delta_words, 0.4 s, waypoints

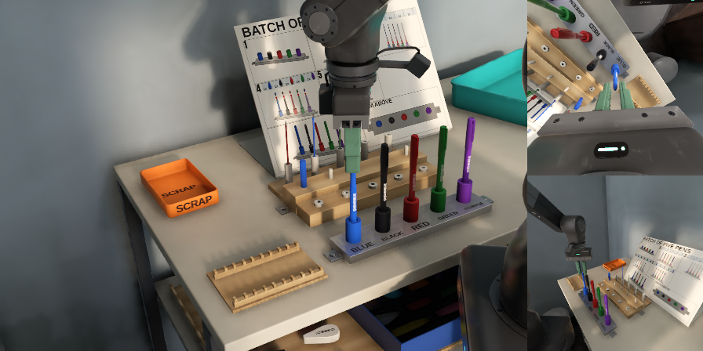R 100 399 777, 0 100 0, -17 0 -99, 15. Camera 550, -3 47 88, 100 7 0

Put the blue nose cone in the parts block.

R right 0 tipaway 0 close 9
